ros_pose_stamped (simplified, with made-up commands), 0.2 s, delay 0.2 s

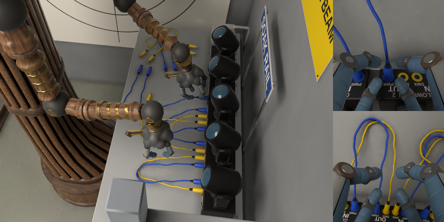R 545 -307 159, 8 2 -100, 57 82 6, 43, tips 0 -31 179, 32 0 179, 1 31 179, -31 0 179. L 683 61 106, 33 0 -94, -67 71 -23, 43, tips 0 31 179, 31 0 179, 0 -31 179, -32 0 180. Base. Camera 632 -955 1391, -5 57 -82, 99 12 2
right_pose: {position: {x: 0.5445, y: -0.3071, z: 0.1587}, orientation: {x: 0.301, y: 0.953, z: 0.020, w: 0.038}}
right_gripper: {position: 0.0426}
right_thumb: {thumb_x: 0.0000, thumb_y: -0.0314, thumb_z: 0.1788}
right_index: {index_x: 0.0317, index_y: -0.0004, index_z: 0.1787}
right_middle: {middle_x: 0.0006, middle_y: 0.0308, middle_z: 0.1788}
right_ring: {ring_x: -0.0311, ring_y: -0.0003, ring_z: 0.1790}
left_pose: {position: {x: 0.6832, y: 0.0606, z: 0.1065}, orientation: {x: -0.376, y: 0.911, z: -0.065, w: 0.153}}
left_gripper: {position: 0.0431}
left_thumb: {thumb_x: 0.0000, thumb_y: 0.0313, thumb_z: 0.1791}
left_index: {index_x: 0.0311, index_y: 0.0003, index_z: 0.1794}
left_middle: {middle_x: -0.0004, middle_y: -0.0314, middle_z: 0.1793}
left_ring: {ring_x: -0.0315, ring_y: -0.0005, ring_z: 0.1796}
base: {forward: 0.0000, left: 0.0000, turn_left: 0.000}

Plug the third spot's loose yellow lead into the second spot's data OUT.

right_pose: {position: {x: 0.5444, y: -0.3066, z: 0.1591}, orientation: {x: 0.301, y: 0.953, z: 0.020, w: 0.038}}
right_gripper: {position: 0.0429}
right_thumb: {thumb_x: 0.0000, thumb_y: -0.0309, thumb_z: 0.1781}
right_index: {index_x: 0.0316, index_y: 0.0003, index_z: 0.1783}
right_middle: {middle_x: 0.0005, middle_y: 0.0312, middle_z: 0.1789}
right_ring: {ring_x: -0.0309, ring_y: -0.0001, ring_z: 0.1789}
left_pose: {position: {x: 0.6140, y: 0.0594, z: 0.1292}, orientation: {x: -0.506, y: 0.851, z: -0.039, w: 0.135}}
left_gripper: {position: 0.0380}
left_thumb: {thumb_x: 0.0000, thumb_y: 0.0291, thumb_z: 0.1792}
left_index: {index_x: 0.0285, index_y: 0.0003, index_z: 0.1793}
left_middle: {middle_x: 0.0001, middle_y: -0.0285, middle_z: 0.1791}
left_ring: {ring_x: -0.0288, ring_y: -0.0004, ring_z: 0.1795}
